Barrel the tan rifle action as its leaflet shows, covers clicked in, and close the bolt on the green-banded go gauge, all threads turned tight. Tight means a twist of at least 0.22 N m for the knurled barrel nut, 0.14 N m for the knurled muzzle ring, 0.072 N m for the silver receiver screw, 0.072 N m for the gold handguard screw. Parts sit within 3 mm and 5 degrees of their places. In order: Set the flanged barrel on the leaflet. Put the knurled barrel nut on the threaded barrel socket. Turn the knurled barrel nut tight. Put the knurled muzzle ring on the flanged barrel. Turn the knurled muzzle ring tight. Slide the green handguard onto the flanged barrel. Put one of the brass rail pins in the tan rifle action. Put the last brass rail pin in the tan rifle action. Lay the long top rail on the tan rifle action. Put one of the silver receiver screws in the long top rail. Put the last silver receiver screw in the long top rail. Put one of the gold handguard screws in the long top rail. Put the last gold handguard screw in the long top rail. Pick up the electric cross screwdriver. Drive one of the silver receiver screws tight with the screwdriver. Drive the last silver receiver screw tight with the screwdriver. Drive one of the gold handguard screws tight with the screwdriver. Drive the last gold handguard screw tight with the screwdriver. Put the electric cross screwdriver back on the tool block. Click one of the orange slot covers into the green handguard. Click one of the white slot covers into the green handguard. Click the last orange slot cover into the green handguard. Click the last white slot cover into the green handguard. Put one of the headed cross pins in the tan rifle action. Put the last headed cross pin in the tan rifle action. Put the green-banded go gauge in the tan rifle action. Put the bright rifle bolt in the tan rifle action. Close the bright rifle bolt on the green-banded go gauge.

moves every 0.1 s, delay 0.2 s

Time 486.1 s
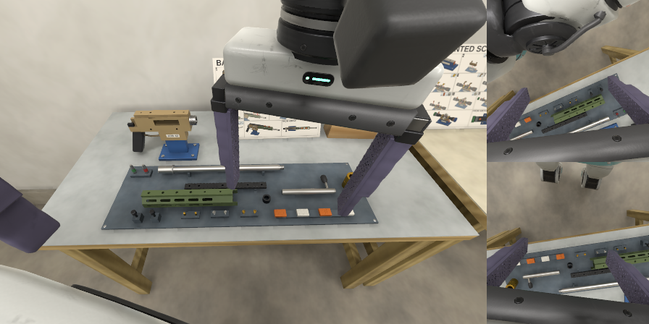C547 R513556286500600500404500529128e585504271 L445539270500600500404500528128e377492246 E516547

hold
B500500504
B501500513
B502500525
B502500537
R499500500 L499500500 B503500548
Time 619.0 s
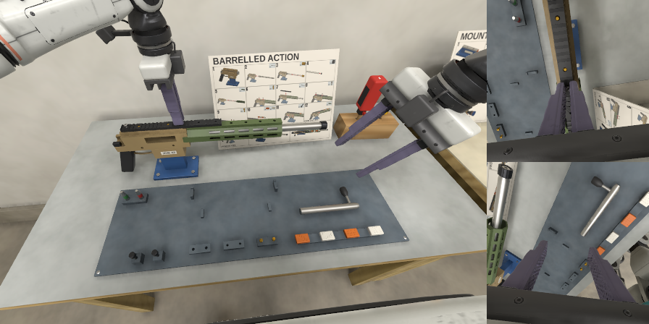C551 R556584319464593513541528413066e633531257 L458588354500600500490500599008e416527292 E494551

hold
L500502500500500500514
hold
hold
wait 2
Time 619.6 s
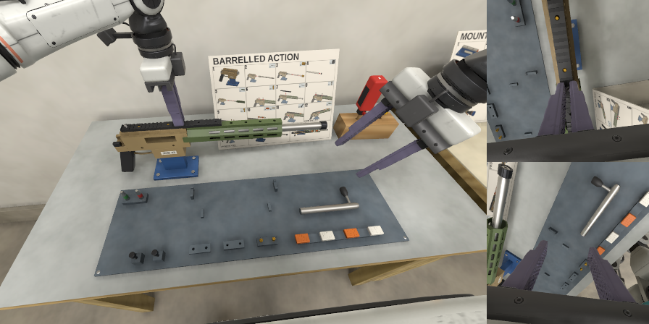C551 R556584319464592513541528413066e633532257 L458588354500600500490500599008e415527292 E494551

hold
L500497500
L501493499
L504490495
L510489488
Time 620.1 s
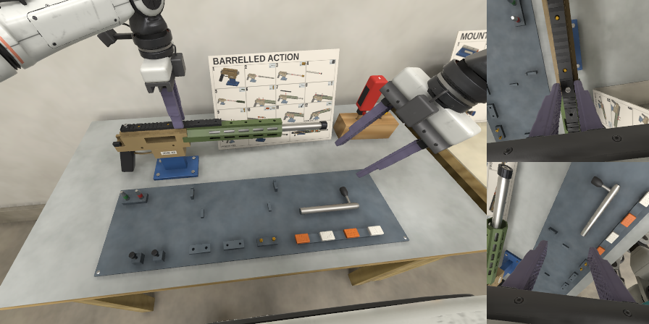C551 R556584319464593513541528413066e633531257 L458588354500600500490500599022e415527292 E494551

L518494479e495492497
L526502470
L531510464
L535518459
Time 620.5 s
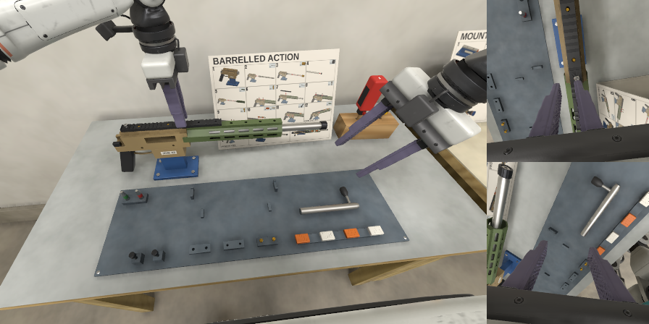C551 R556584319464592513541528413066e633531257 L464585347500600500490500599022e413524291 E494551

L537522457
L537524456
L538524456e512508505
L538524456e517506506
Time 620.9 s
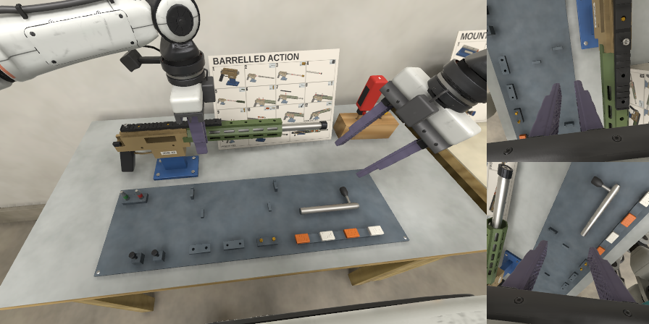C551 R556584319464593513541528413066e633531257 L478592331500600501489499599022e414527291 E494551

L537523457
L536524457
L534525459
L531527463
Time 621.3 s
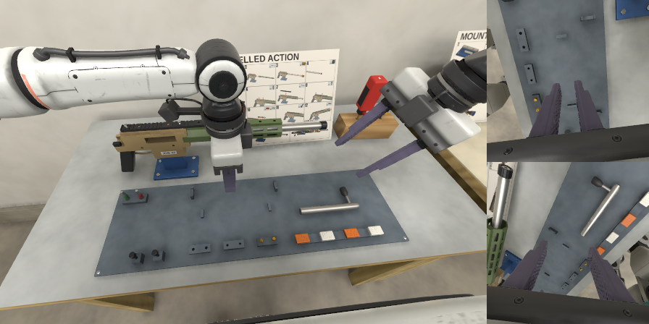C551 R556584319464593513541528413066e633531257 L494602311500600501489499599022e421530294 E494551

L526527470
L519526478
L512522486
L506516493
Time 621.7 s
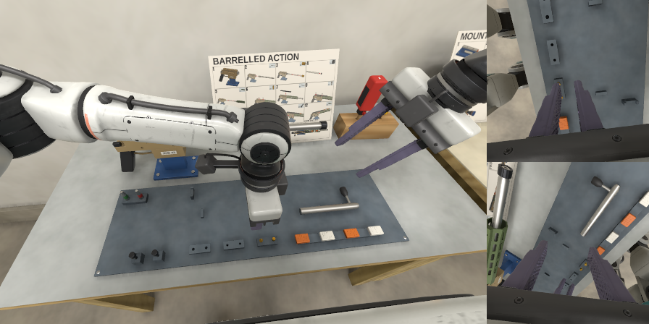C551 R556584319464593513541528413066e633531257 L508614295500600500489500599022e433537296 E494551

L502510498
hold
L500500500500501500500
hold
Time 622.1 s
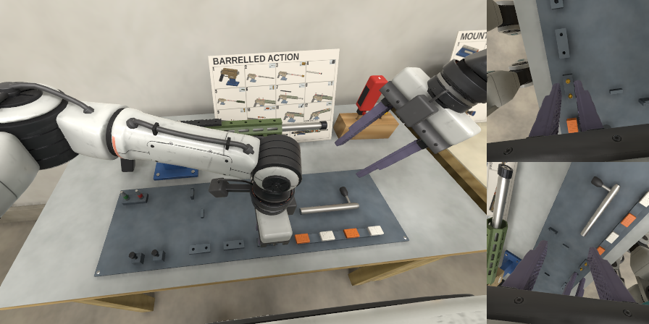C551 R556584319464593513541528413066e633531257 L511621291500600500489500599022e437542296 E494551

hold
L500503501
L500507501e500500500
L500512500
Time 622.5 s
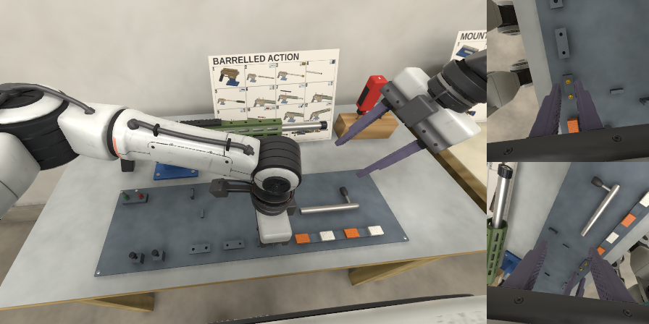C551 R556584319464593513541528413066e633531257 L511622291500600500490500600022e437542296 E494551

L500515500
L500516500
L500515500
L500511500
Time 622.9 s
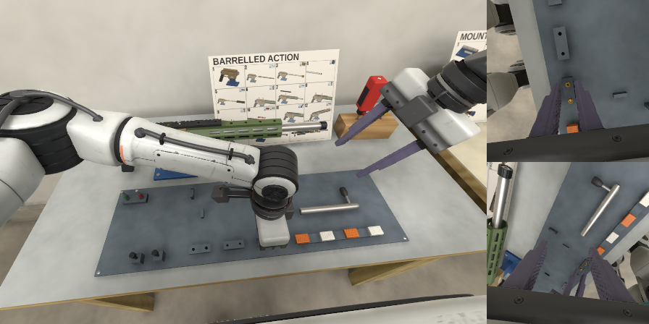C551 R556584319464593513541528413066e633532257 L511627291500600500490500600022e438544296 E494551

L500507500
hold
hold
L500500501500500500478
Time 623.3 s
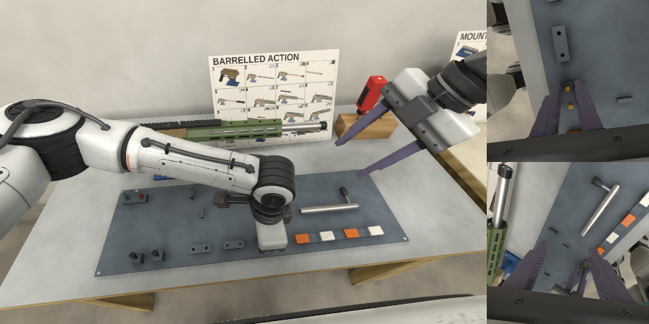C551 R556584319464593513541528413066e633532257 L511632291500600500490500600022e438547296 E494551

hold
hold
hold
hold
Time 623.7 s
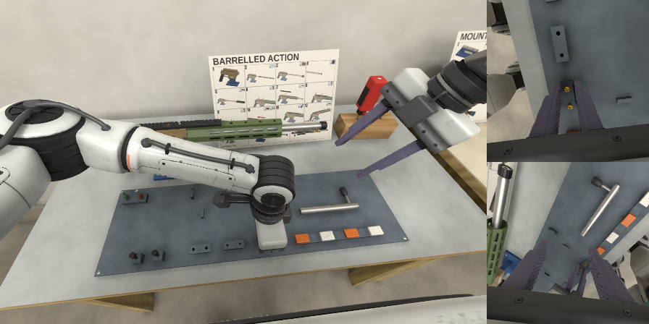C551 R556584319464593513541528413066e633532257 L511632292500600500490500600022e438547296 E494551

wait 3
L500498500
L499494500
L499486501
L498479502
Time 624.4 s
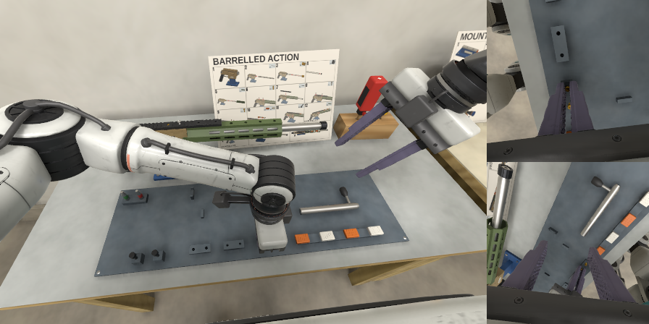C551 R556584319464593513541528413066e633532257 L511631291500600500490500600008e438546296 E494551

L495473508
L490468515
L483466524
L479467532e478479499
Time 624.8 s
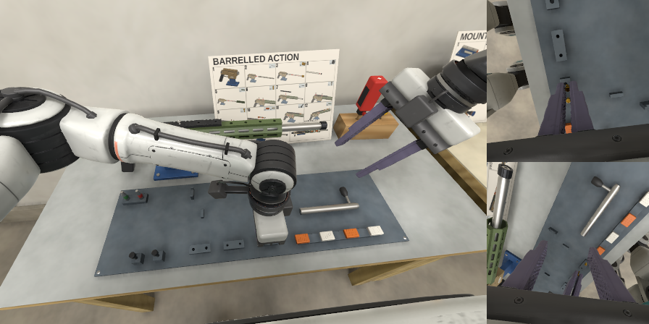C551 R556584319464592513541528413066e633532257 L509621294500600500490500600008e434540296 E494551

L475469538e479481497
L472470541e480484496
L471470543e481484495
L471469543
